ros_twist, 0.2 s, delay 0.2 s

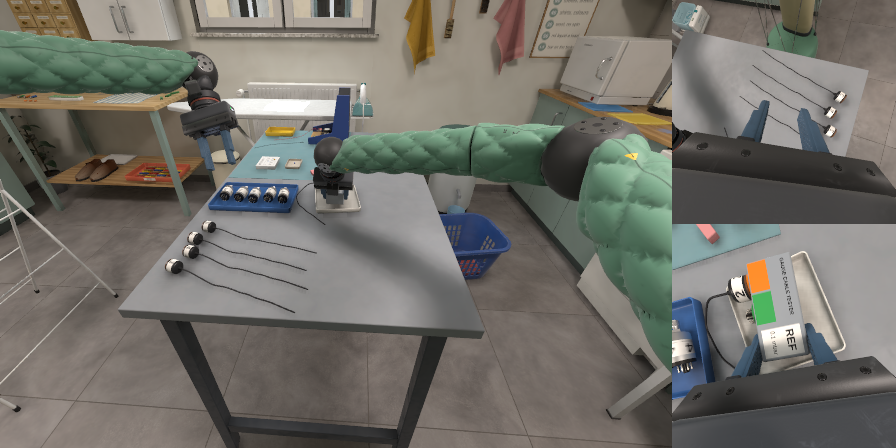R 955 200 41, 53 6 -84, 12 -99 0, 55. L 715 414 232, -50 -37 -78, -27 93 -27, 41. Camera 151 24 502, 80 17 -57, 21 -98 0

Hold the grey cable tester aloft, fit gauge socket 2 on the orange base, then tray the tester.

right_twist: {linear: {x: -0.002, y: -0.002, z: -0.023}, angular: {x: 0.00, y: 0.00, z: 0.00}}
right_gripper: {position: 0.045}
left_twist: {linear: {x: 0.000, y: 0.000, z: 0.000}, angular: {x: 0.00, y: 0.00, z: 0.00}}
left_gripper: {position: 0.041}
